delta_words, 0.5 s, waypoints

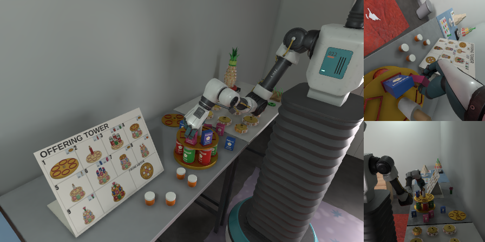R 78 557 850, -20 92 34, -54 18 -82, 18, tips 15 30 124, 24 63 125, 6 63 125, -10 43 56, -22 42 51. Base. Camera 721, 3 50 86, 100 -6 0

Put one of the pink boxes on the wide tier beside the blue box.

R right 0 open 19t501489500i500511500m500511500r500498504l500498504 B500500500
